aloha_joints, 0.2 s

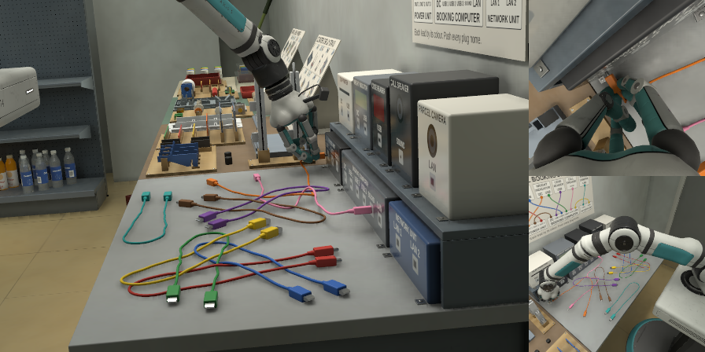R joints -34 65 67 -26 31 -127, 712 378 43, 40 0 -92, -92 -1 -40, 23, tips 0 28 100, 12 -3 148, 9 12 148, -9 11 148, -12 -3 148. Torso joints 710. Base. Camera 523 -1233 379, 5 97 -23, 100 -6 -7
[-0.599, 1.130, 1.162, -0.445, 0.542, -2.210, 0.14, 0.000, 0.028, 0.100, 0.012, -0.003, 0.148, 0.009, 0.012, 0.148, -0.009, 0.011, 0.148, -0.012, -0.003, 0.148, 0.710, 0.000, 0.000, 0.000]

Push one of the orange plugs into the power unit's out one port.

[-0.598, 1.131, 1.159, -0.446, 0.541, -2.209, 0.14, 0.000, 0.028, 0.100, 0.007, -0.004, 0.145, 0.008, 0.011, 0.146, -0.007, 0.013, 0.146, -0.007, -0.002, 0.145, 0.710, 0.000, 0.000, 0.000]
